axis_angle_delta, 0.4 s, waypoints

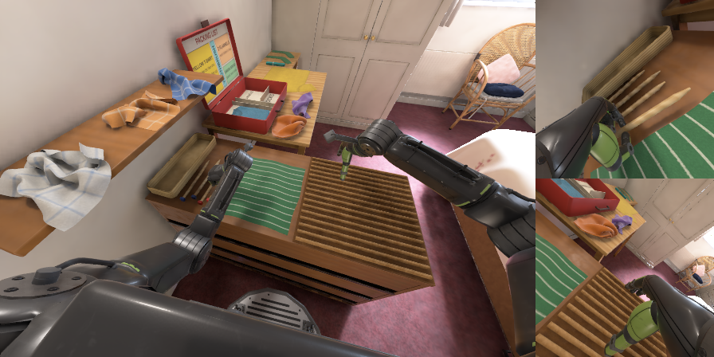R 580 -147 868, 0 0 -100, 100 0 0, 96, tips 15 -12 123, 21 106 124, 4 106 125, -13 107 122, -28 104 102. L 522 300 717, 1 5 -100, -16 -99 -6, 1, tips 18 -34 106, 18 -57 108, 6 -44 64, -10 -43 57, -22 -41 52. Base. Head 12 50. Camera 99 16 1316, 63 13 -77, 21 -98 0

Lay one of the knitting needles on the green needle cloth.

right position: 0.0 0.0 0.0
left position: -0.8 -4.9 0.8; rotation: -0.02 0.01 -1.00 27.8; gripper: 0.0; thumb: 0.1 -0.2 -0.1; index: 0.1 0.3 -0.1; middle: 0.0 0.0 0.1; ring: 0.0 0.0 0.0; little: 0.0 0.0 0.0
base: 0.0 0.0 0.0
head: -0.1 0.0
